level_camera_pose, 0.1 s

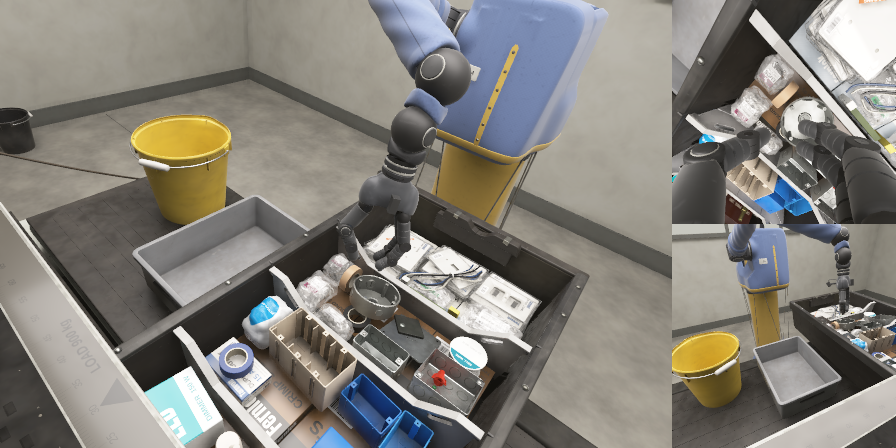R 120 532 574, -16 97 -17, 99 16 1, 34, tips 0 -29 176, 15 27 178, -15 27 178. Camera 769, 7 62 78, 99 -10 0
R530633394484597483599516501034t500500500i500500500m500500500

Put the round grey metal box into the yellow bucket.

R529635393484597482599517503034
